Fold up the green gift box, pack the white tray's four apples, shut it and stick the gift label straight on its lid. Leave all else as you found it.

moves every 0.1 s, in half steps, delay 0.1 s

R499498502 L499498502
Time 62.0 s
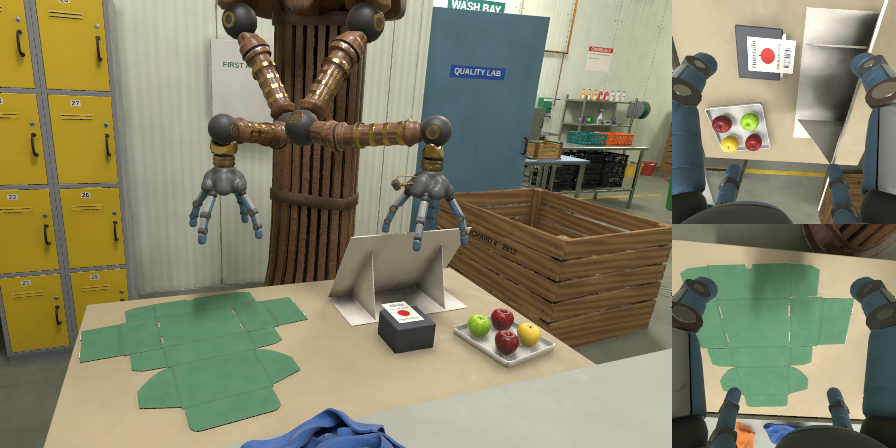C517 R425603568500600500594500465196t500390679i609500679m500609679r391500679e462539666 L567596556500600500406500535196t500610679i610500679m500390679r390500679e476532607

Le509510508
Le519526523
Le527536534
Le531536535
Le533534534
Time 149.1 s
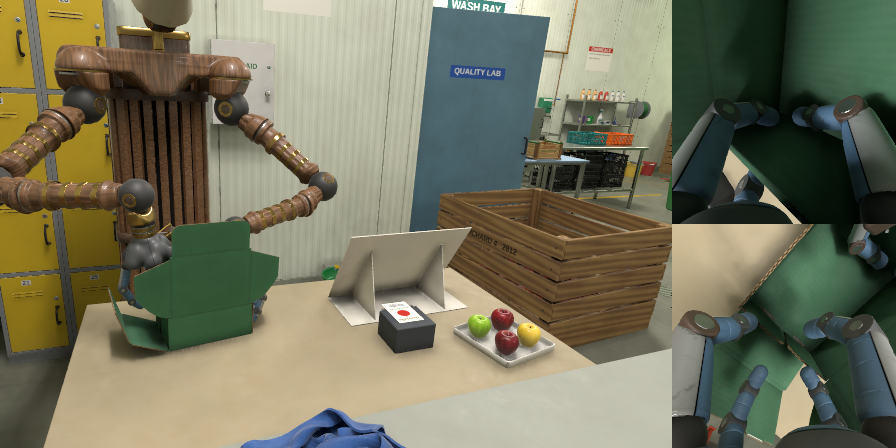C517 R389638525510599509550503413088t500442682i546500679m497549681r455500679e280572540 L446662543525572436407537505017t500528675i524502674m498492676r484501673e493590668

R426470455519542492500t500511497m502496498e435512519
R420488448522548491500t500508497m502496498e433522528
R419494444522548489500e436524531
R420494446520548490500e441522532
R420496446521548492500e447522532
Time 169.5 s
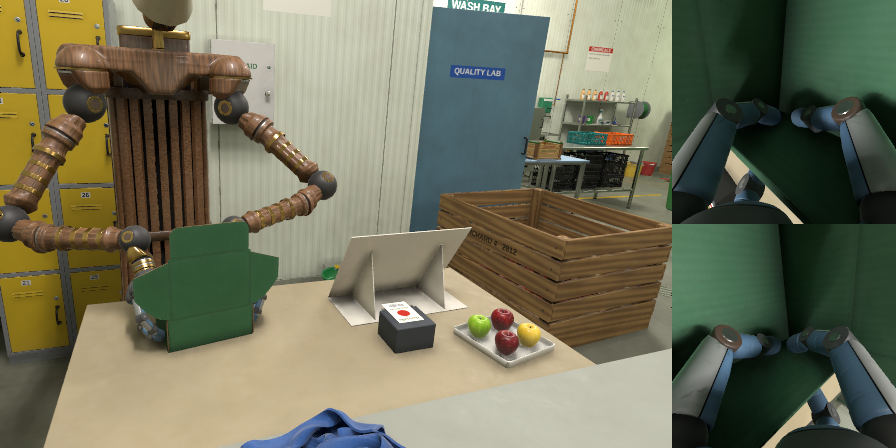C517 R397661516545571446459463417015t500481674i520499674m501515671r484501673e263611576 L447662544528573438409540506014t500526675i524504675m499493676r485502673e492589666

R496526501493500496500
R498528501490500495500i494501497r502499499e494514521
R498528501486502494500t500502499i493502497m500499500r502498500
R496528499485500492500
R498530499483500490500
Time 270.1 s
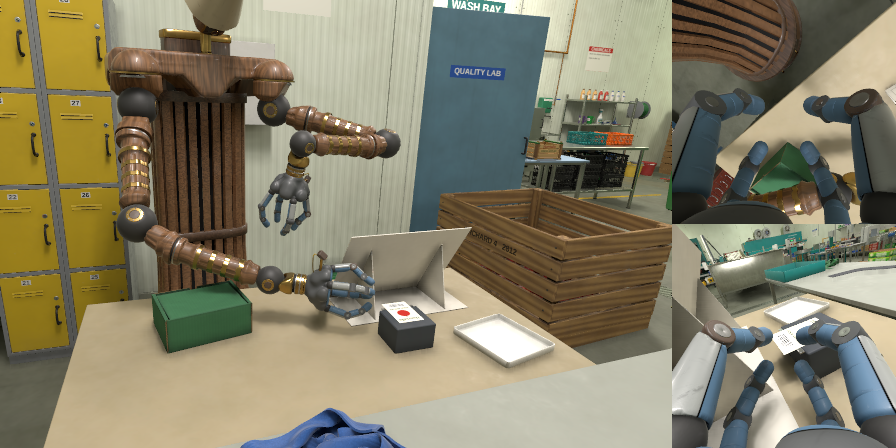C517 R531644551600508497492583445044t500469679i533500679m500532679r468500679e362602567 L460613615476597510591518536072t500546679i545500679m500454679r454500679e549550682

R530530497501498502500t500505500i494500500m500494500r506500500
R527518500t500505500i494500500m500494500r506500500
R523504500500500500500t500505500i494500500m500495500r506500500
R517498501t500505500i494500500m500494500r506500500
R515498502t500505500i494500500m500494500r506500500
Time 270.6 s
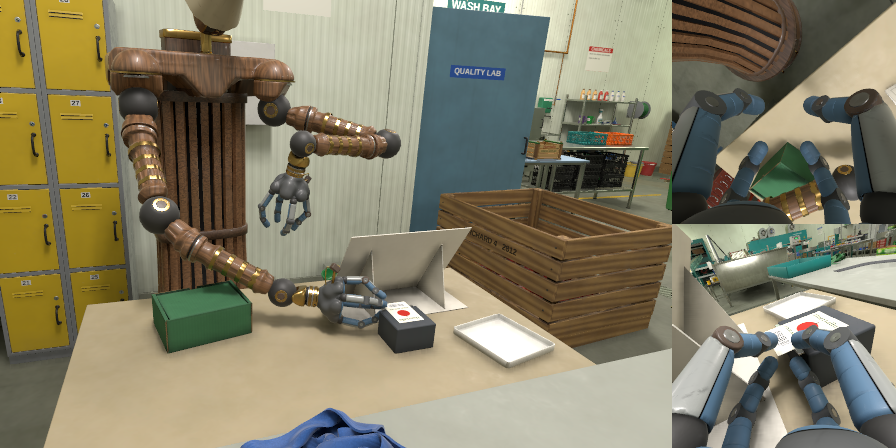C517 R540650550600508499493584446028t500477679i525500679m499524679r476500679e378595567 L460613615476597510591518536072t500546679i545500679m500454679r454500679e549550682

R513496502t500506499i494500499m501495500r506500499
R513496502t500506500i493500500m502495500r506500500
Rt500505500i494500500m503494500r506500500
R502496501t500505500i494500500m503496500r505500500
Rt500505500i498500499m502495500r507500499
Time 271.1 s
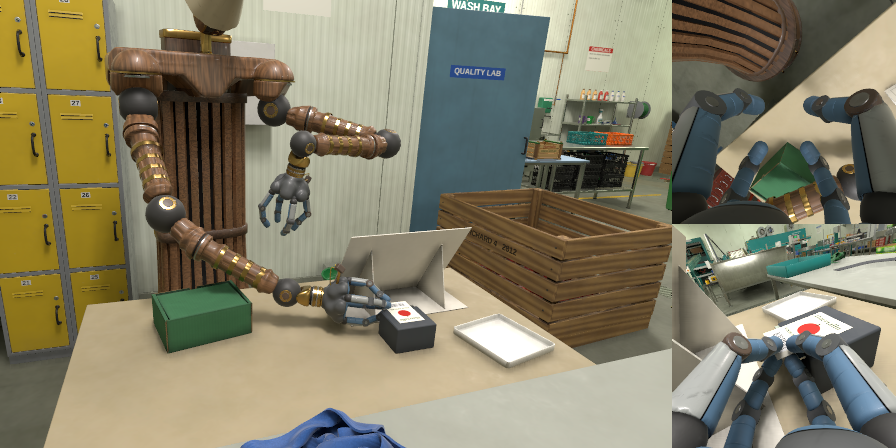C517 R543650550600508499492584446011t500485679i516500680m498516679r484500680e382595569 L461613615476597510591519536072t500546679i545500679m500454679r454500679e549550683

Rt500505500m501494500r507500499
Rt500505500
Rt500500499m500494499r503500498
Rt500504498i495500498m500496497r507500496
Rt500508495i489500494m500489493r514500492
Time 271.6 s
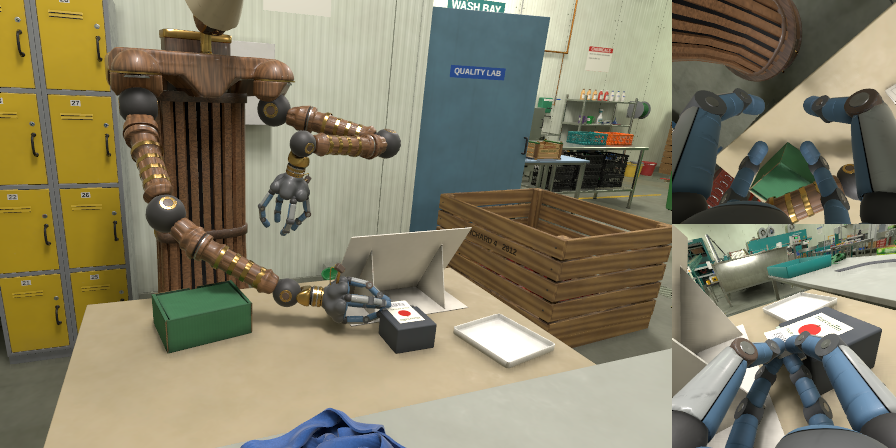C517 R543650550600508499493584446003t500488680i516500679m500511680r486500681e382594569 L460613615476597510591519536072t500546679i545500679m500454679r454500679e549550682

Rt500511495i486500493m500487492r517501491
Rt500511494i486501492m500486491r518500490
Rt500512493i486501492m500484490r519500489
Rt500510494i488501493m500486491r517500490
hold
R496498501t500508495i490501494m499487492r514499492e510490499
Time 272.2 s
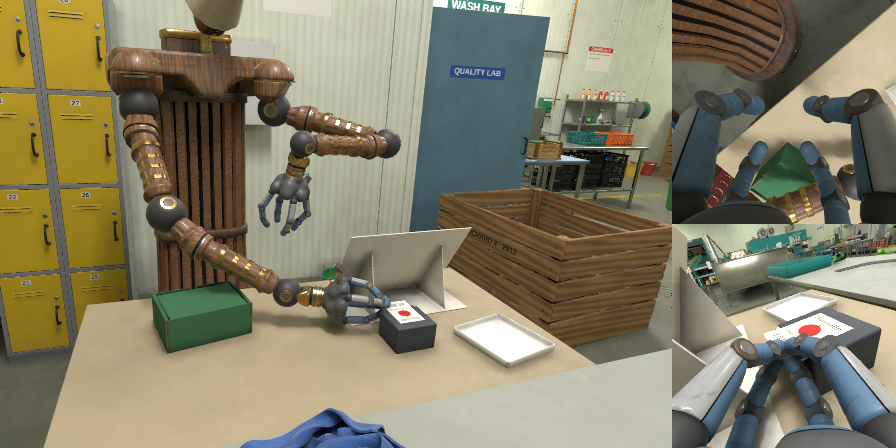C517 R543650550600508499493584446000t500490679i513500678m500510678r488500679e382594569 L460613615476597510591519536072t500546679i545500679m500454679r454500679e549550682

Re515482494
Re516480491
Rt500509495e517480493
Re517478493
Lt500495500i496500500m500505500r506500500
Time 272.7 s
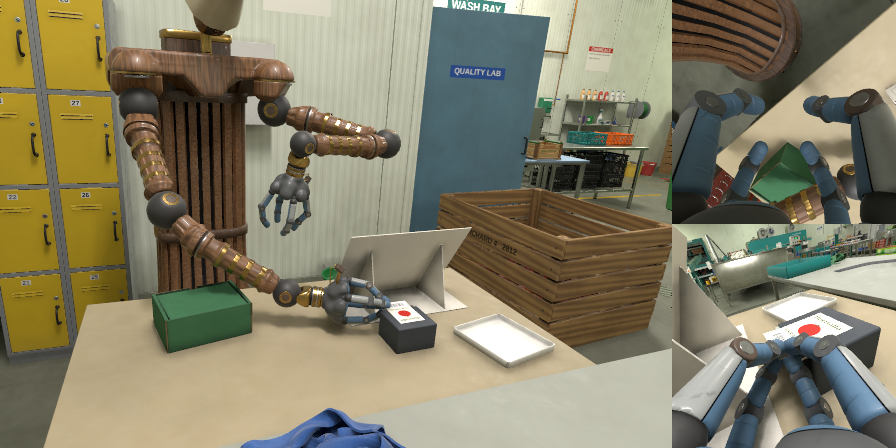C517 R543650550600508499493584446000t500490679i513500678m500510678r488500679e384591566 L460613615476597510591519536072t500546679i545500679m500454679r454500679e549550682

R495498506 Lt500490500i490500500m500510500r511500500
R494496508 Lt500488500i489500500m500512500r512500500
R493496512t500510495i488501494m498485491r516499491 Lt500488500i489500500m500512500r513500500
R492496515t500511493i487501492m498483489r518498489 Lt500488500i488500500m500512500r513500500
R490494517t500512493i485501492m498481488r520498488e498500499 Lt500488500i488500500m500512500r513500499
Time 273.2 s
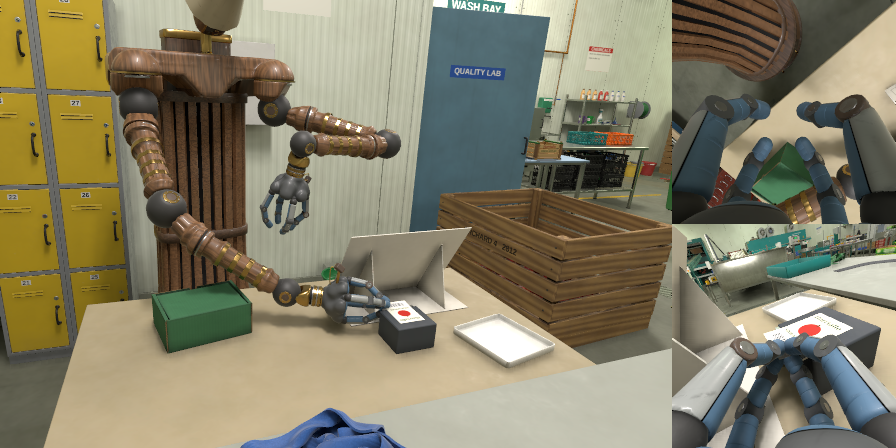C517 R542650550600508499492584446000t500490679i513500678m500510678r488500679e383590566 L460613615476597510591519536048t500533679i535500679m500466679r466500679e549550682

R489488514t500510494i488501493m498484490r517498490e494498495 Lt500488500i488500500m500512500r514500499
R491480511t500508495i492501495m498487492r514499491 Lt500495500i489500500m500511500r506500500
R485472506 Lt500495500i494500500m500506500r505500500
R475464499 Lt500499499i498500499m500502499r501500499
R461454495i492502496m498486492r515498492 Lt500495498i495500497m500505497r507500497
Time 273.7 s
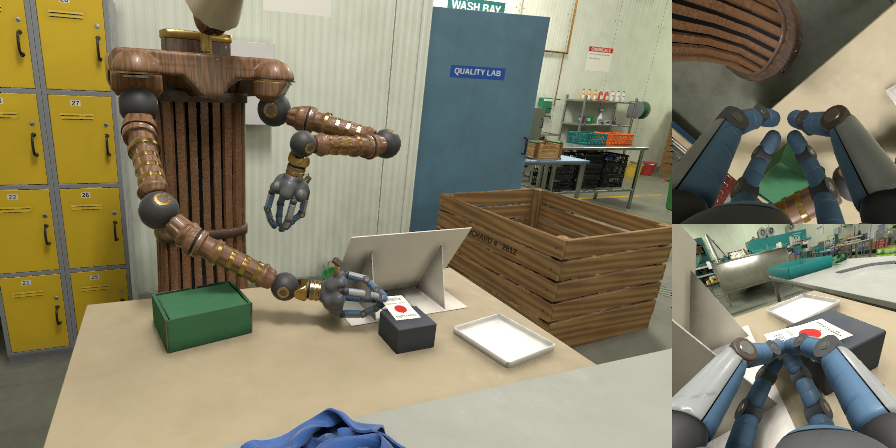C517 R540646553600508499492584446000t500490679i513500678m500510678r488500679e378591564 L460613615476597510591519536019t500520679i519500679m500481680r480500679e549550682

R443446492 Lt500498500i498500500m500502500r502500500
R433442491t500510495i490502495m498485491r516499491 Lt500498499i496500498m500505498r504500498
R427440492t500511494i488502494m498483489r518499489 Lt500495498i492500496m500509496r508500496
R423438493t500512493i487502493m498481488r520499488 Lt500501501i500500501m500499501r499500501
R415438496
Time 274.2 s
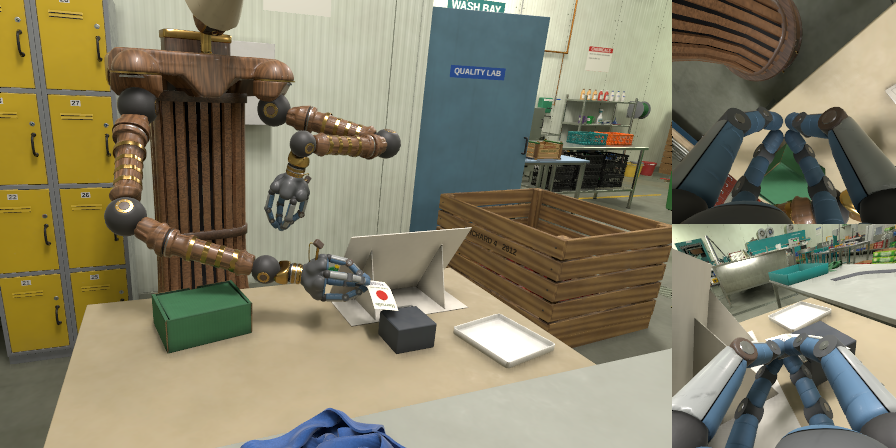C517 R525632551600508498492584446000t500490679i512500678m500510678r488500679e355596559 L460613615476597510591519536009t500515677i514500677m500487677r486500677e549550683

R410438499
R409438502
R410446497502498501500 Lm500499500
R408462483504500505500e415482494
R406482469505500509500e416466485
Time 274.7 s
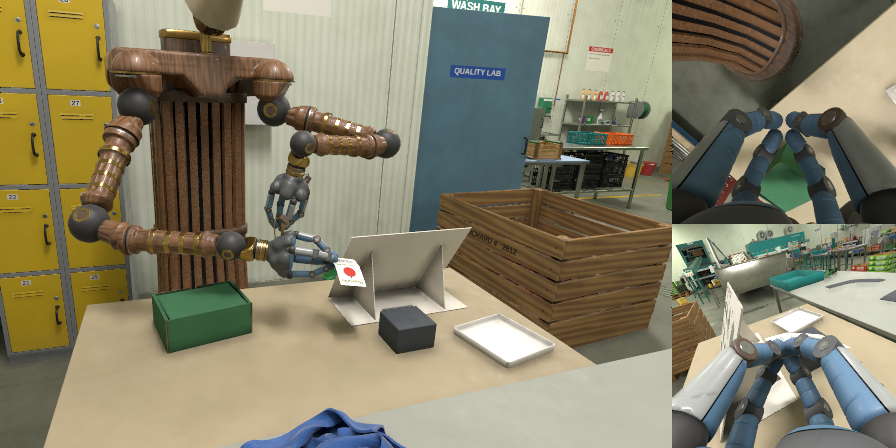C517 R498615548600510498491584446000t500490679i512500678m500509678r488500679e322603565 L460613615476597510591519536014t500517679i516500679m500483679r484500679e549550683

R409506458506500515500e422440462
R411520451509500518500e426414447 L492502481
R407524452509500518500e428410452 L482508439501500502500
R401522460511500516500e425436480 L475512407501500504500
R397520468513498515500 L470514398503500503500
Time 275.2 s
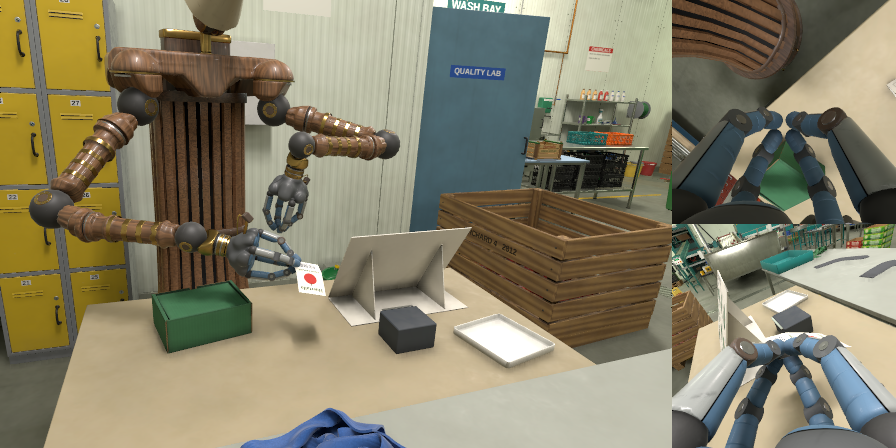C517 R475617537598522498480585452000t500490679i512500678m500509678r488500679e304591559 L459614609476596510591519536014t500517679i516500679m500483679r484500679e548550676

R395518477512494513500 L470514398
R394514487511492509500 L471512400499498502500
R393510496512492507500 L471512400499498504500e457506417
R393506504514492504500i488502493m498480487 L473512400e452502416
R392502509513490500500 L475514399499500502500e450504421
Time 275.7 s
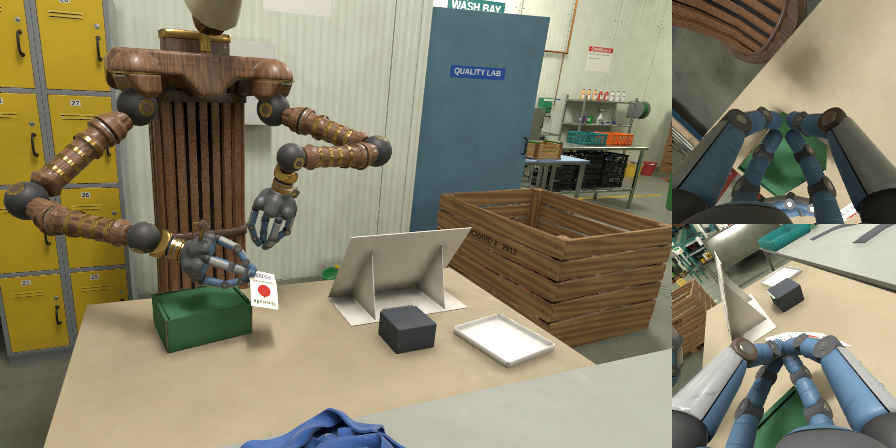C517 R446622531595531505473588461000t500490679i512500678m500509678r488500679e283590569 L451618580472595513590521537014t500517679i516500679m500483679r484500679e537553651

R394500514512488497500 L473514400499498504500e447506426
R395498520510488493500 L473514400e440504424
R399496525510488491500e458512562 L475514399499498502500e436502425
R406498528507488490500e462506555 L475512399e431502427
R414504527507490488500e475516555 L475512401499500502500e425500428
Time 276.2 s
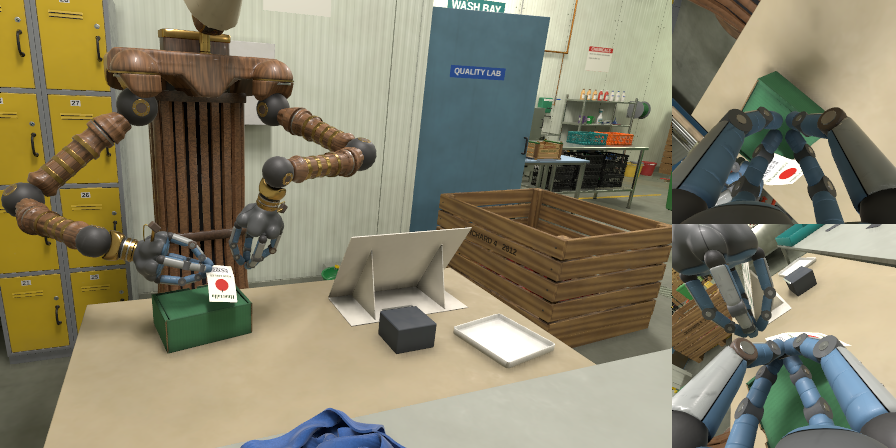C517 R416621536595526516481592467000t500490679i512500678m500509678r488500679e268595590 L443622551469594515590523538014t500517679i516500679m500483679r484500679e521553629

R435506521505492490500e488520543 L479510421e436498444
R470504511503494495500e500510515 L489504462496498501500e467500474
L500500494496498501500e492502494
Rt500510494i491502495m497482488r518498489
Rt500508495i494502497m497485490r515498491
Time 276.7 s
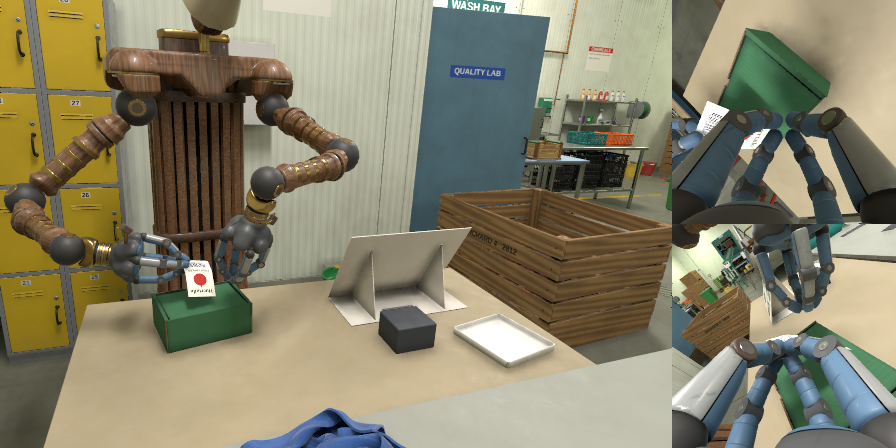C517 R403621540596518522489595469000t500490679i512500678m500509678r488500679e263598600 L439625535467593515589525538014t500517679i516500679m500483679r484500679e509553618

hold
hold
R499502502
hold
hold
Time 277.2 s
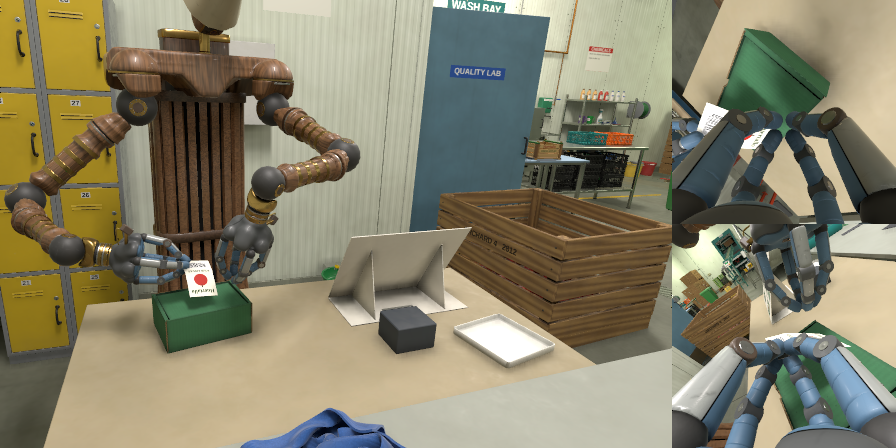C517 R402622540596518522489595469000t500490679i512500678m500509678r488500679e263598600 L439625535467593514589525538014t500517679i516500679m500483679r484500679e509553618

hold
hold
R509516489530498518500 L492502500
R517534478558498535500 L485506498
R511532488553498532500t500509495m497483489r516498490 L484510494
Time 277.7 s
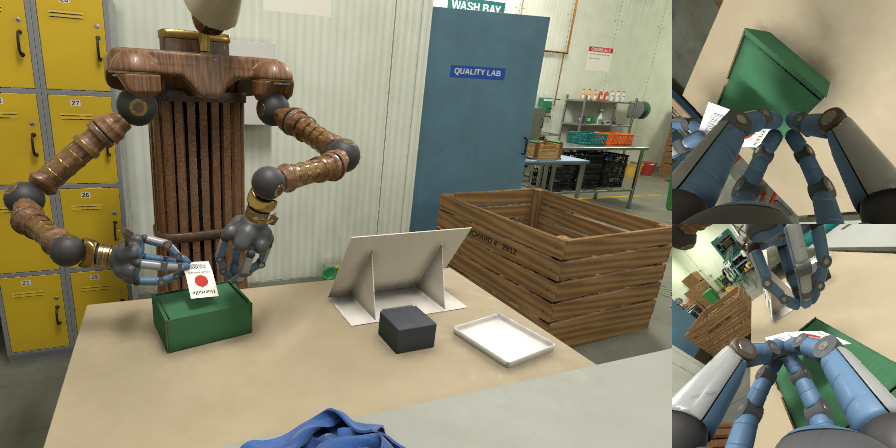C517 R403624539594521525484596479000t500490679i512500678m500509678r488500679e263595595 L438625535467593514589525538014t500517679i516500679m500483679r484500679e509554618

R498524507540500524500t500510494i492502495m497482488r518498489e504456449 L486510496
R492518515531502520500t500511494i490502495m497480487r520498488e498464465 L483506499
R494516514526502517500t500512493i489502494r520499487 L483504499
R496516509521500515500 L484508496
R499512504515500510500 L486508496
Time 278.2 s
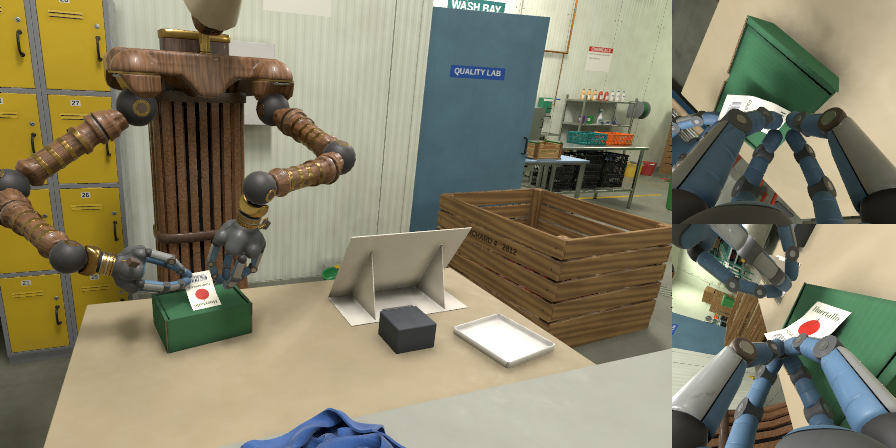C517 R403632540588531536461591517000t500490679i512500678m500509678r488499679e264584581 L433628533467593515589525538014t500517679i516500679m500483679r484500679e505555616

R501508504510500507500t500510495i492502496m497482489r518498490 L484508496
R501502504508500506500t500508495i495502497m497485490r515498491 L485508498
R499500504 L490504501
Rt500508495
hold
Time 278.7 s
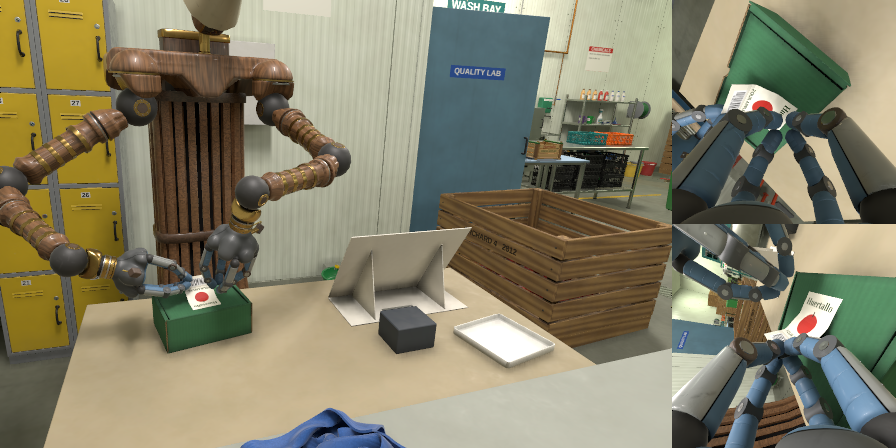C517 R403634540586533539455586526000t500490679i513500678m500509678r488499679e265581577 L429630531467593515589525538014t500517679i516500679m500483679r484500679e501556614

hold
hold
hold
R503496503
L503496503
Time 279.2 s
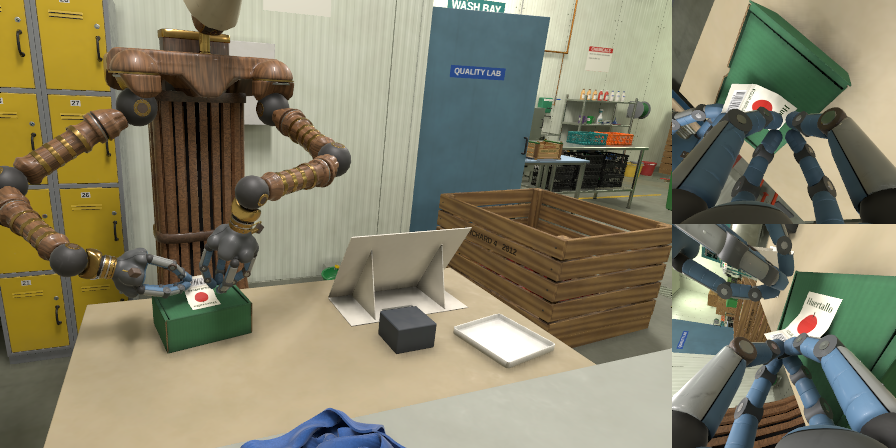C517 R403634540586533539455586526000t500490679i513500678m500509678r488499679e265581577 L429630531467593514589525538014t500517679i516500679m500483679r484500679e502556614

hold
hold
hold
L481510499e479500485
L461522495e465506481
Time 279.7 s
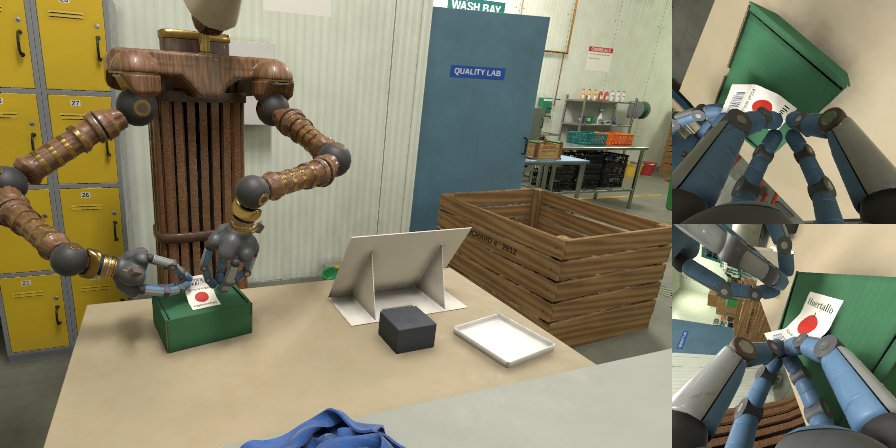C517 R403634540586533539455586526000t500490679i513500678m500509678r488499679e265581577 L429630531467593514589525538014t500517679i516500679m500483679r484500679e502556614

L455528496e464514483
L462530499e469514488
L472526504
L481520506
L490516507
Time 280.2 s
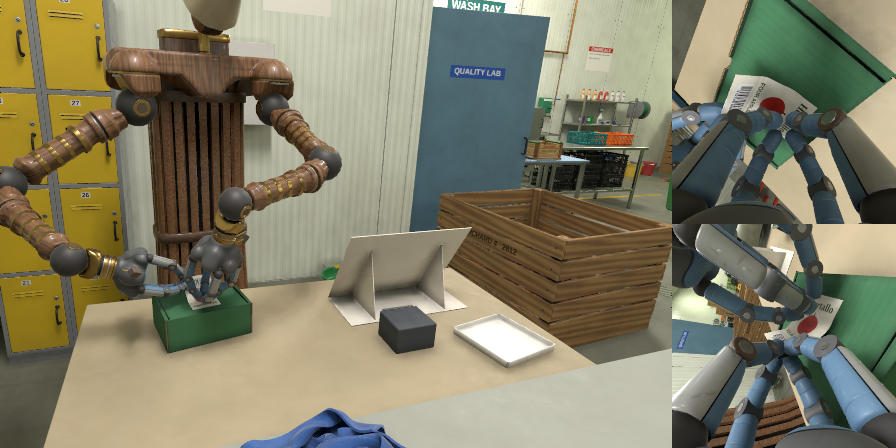C517 R403634540586533539455586526000t500490679i513500678m500509678r488499679e265581577 L419638530467593515589525538014t500517679i516500679m500483679r484500679e494559610

L495512506
L499508504
L499506504
L499506504
hold
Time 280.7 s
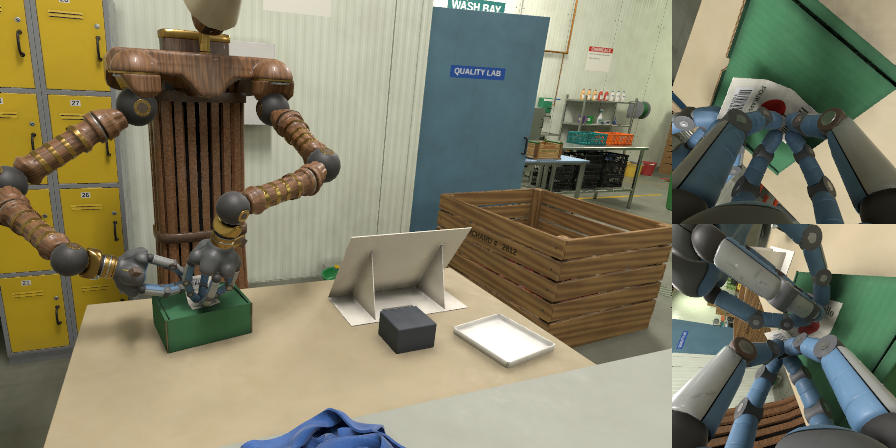C517 R403634540586533539455586526000t500490679i513500678m500509678r488499679e266581577 L418641531467593514589525538013t500515678i516500679m500483679r484499679e494561611

Ri494501498r516499491 Lr499501500
Lt500503501
Rt500506497i496501498m498488493r512499493
Rt500502499i499500499m499496498r504500498 Lt500504502r498502501
Rt500499500i501500499m500501500r499500500
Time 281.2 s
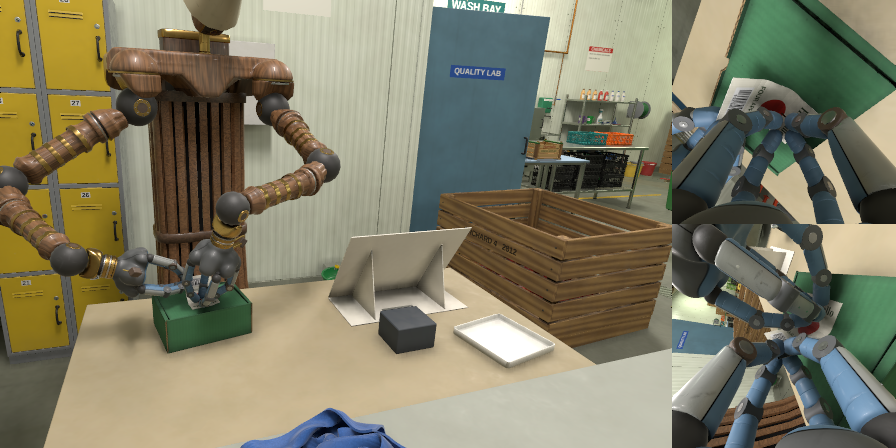C517 R403634540586533539455586526000t500489679i513499678m500509678r488499679e266581577 L418641531467593514589525538013t500515678i516500679m500483679r484499678e493561610

Ri501500500m500501500r499500500
Rt500498500i502501500m500502500r498500500 Lt500504503
Rt500498500i502501500m500502500r498500500 Lr498501502
Rt500496499i504501499m500503499r496500499 Lt500505503
Rr495499499 Lr497501502
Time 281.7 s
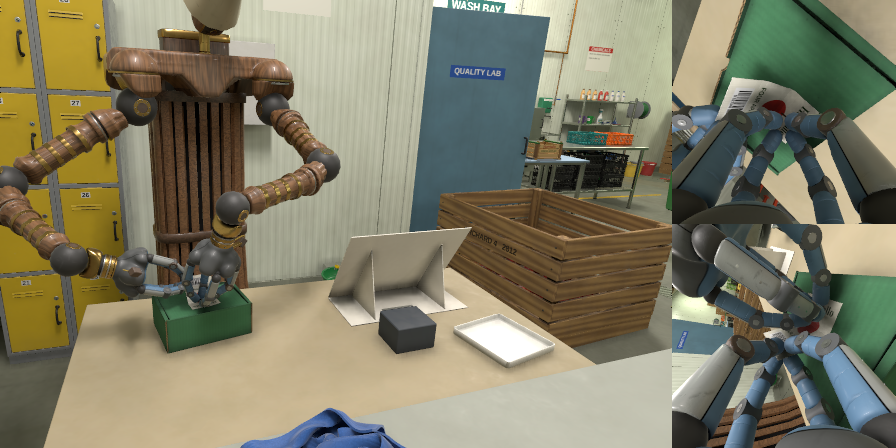C517 R403634540586533539455586526006t500487679i515500678m500512678r486500679e266581577 L418641531467593514589525538013t500515678i516500679m500483679r484500679e493561610

Rt500498500
Rr496499500 Lt500506502
Ri500500501r496499501 Lt500506503
Ri498500501r496498502
Ri497500500m500501500 Lt500506503
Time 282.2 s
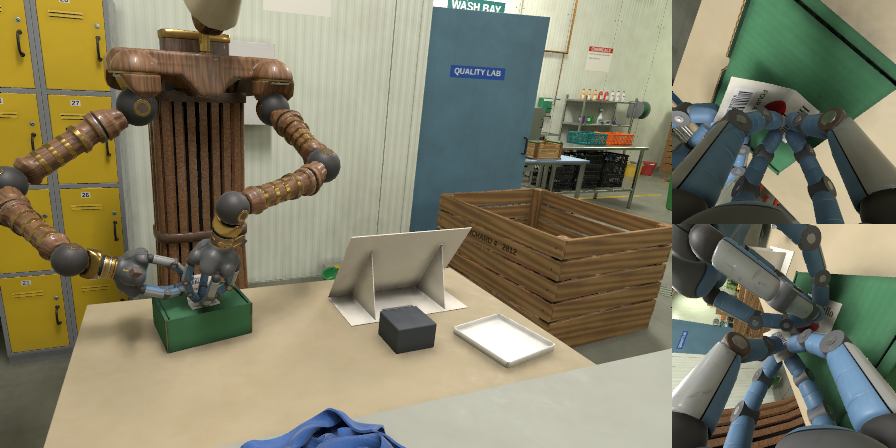C517 R403634540586533539455586526011t500484679i518500678m500514678r483500678e266581577 L418641531467593514589525538013t500516678i516500679m500483679r484501679e493561610

Lr496500502
hold
R499496504t500499500r499500501 Lt500507503r496499502
R500496506i501500501m500501501r502501500
R500496506m500502501 Lr495499501
